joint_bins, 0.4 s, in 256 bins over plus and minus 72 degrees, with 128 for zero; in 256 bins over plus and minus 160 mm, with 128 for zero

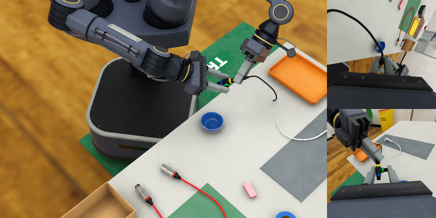R joints -23 82 48 54 -10 37 -57, 438 383 121, -17 86 -47, 98 13 -11, 35. L joints 65 14 19 101 37 53 -9, 424 423 130, 59 -43 -68, 65 -25 72, 14. Torso joints 430. Camera 1423 429 1284, -59 -14 -79, -18 98 -4

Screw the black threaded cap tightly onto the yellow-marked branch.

128 128 128 128 128 128 128 44 154 154 144 125 159 153 37 0 127
